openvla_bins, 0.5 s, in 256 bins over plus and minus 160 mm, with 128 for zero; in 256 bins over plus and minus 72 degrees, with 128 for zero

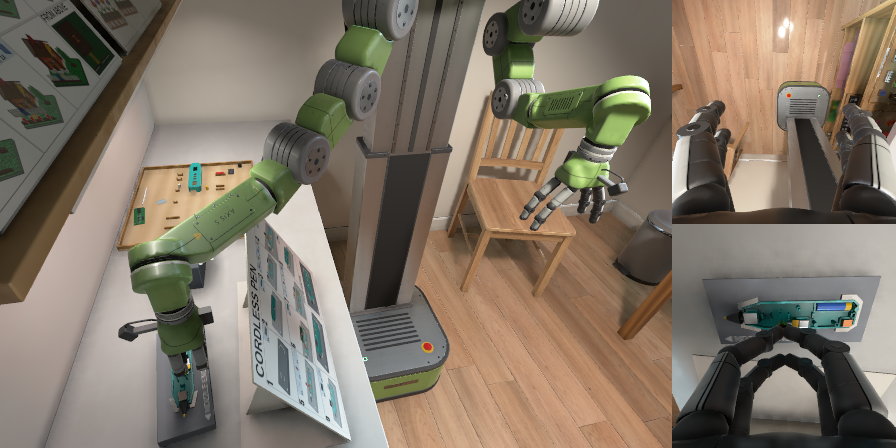R -269 257 709, -5 77 63, -35 -61 71, 0, tips 19 -7 146, 18 7 146, -18 6 146, -18 -5 146. L 488 -17 823, -5 77 63, -97 11 -21, 126, tips 18 74 147, 18 -74 147, -18 -74 147, -18 74 147. Base. Camera 734, 5 -77 -63

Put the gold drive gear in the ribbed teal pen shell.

128 135 133 128 128 128 0 128 128 128 128 128 128 128 128 128 128 128 128 128 128 128 128 128 128 255 128 128 128 128 128 128 128 128 128 128 128 128 128 128 128
